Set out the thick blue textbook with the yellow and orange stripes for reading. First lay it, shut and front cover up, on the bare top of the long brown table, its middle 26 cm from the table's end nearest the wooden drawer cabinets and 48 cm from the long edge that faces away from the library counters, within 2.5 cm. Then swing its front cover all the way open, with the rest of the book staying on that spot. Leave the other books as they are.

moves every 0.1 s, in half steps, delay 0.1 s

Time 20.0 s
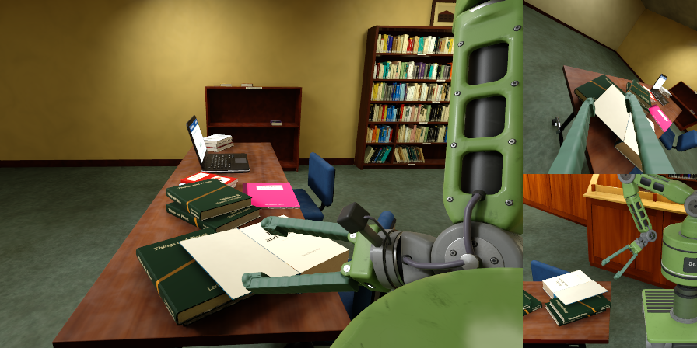C518 R501574370434538565531434569080e565452346

hold
hold
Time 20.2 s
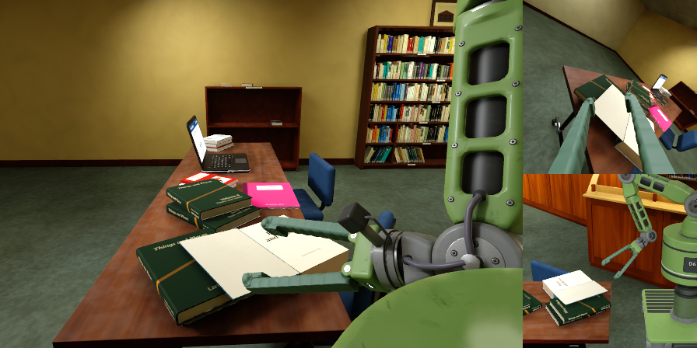C518 R500574370434538565531434569080e565452346

hold
hold
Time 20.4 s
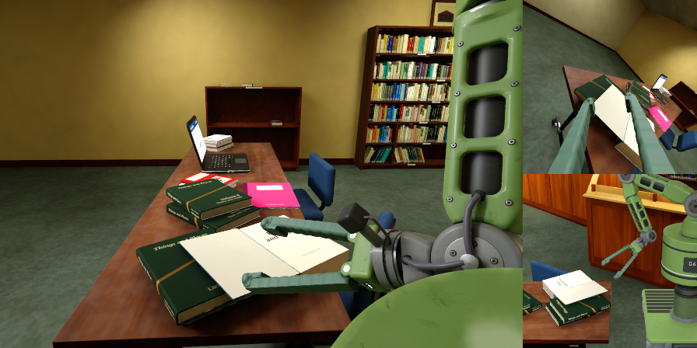C518 R500574370434538565531434569080e565452346

hold
hold
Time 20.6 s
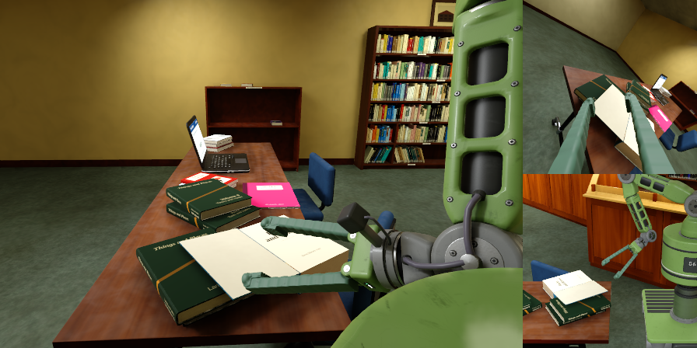C518 R500574370434538565531434569080e565452346

hold
hold
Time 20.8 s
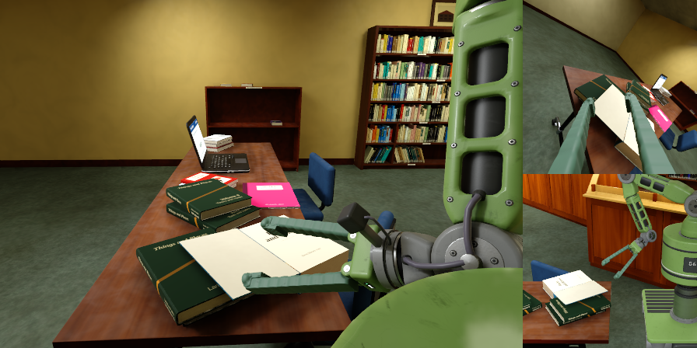C518 R500574370434538565531434569080e565452346

done
